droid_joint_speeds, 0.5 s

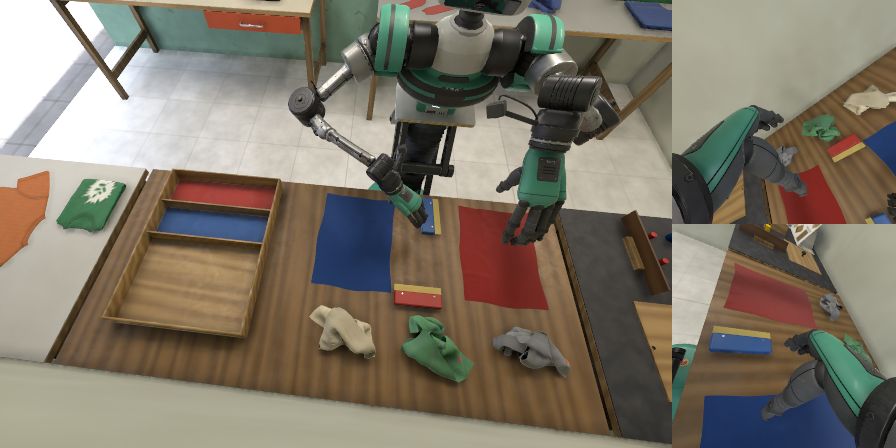R joints 46 53 -57 114 80 -60 -13, 400 -83 121, -15 6 -99, 44 90 -1, 96, tips 15 -12 123, 21 106 124, 4 106 125, -13 107 122, -28 104 102. L joints 96 13 -54 71 49 -101 43, 596 41 455, 0 0 -100, -100 0 0, 96, tips 15 12 123, 21 -106 124, 4 -106 125, -13 -107 122, -28 -104 102. Torso joints 313. Base. Camera 937 -258 962, -47 -5 -88, -12 99 1

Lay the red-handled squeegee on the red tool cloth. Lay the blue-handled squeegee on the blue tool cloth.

[0.30, -0.42, -0.51, -0.02, -0.13, 0.01, -0.32, 0.00, 0.000, 0.000, 0.000, 0.000, 0.000, 0.000, 0.000, 0.000, 0.000, 0.000, 0.000, 0.000, 0.000, 0.000, 0.000, -0.01, 0.00, 0.00, 0.00, 0.00, 0.00, 0.00, 0.00, 0.000, 0.000, 0.000, 0.000, 0.000, 0.000, 0.000, 0.000, 0.000, 0.000, 0.000, 0.000, 0.000, 0.000, 0.000, 0.002, 0.000, 0.000, 0.000]
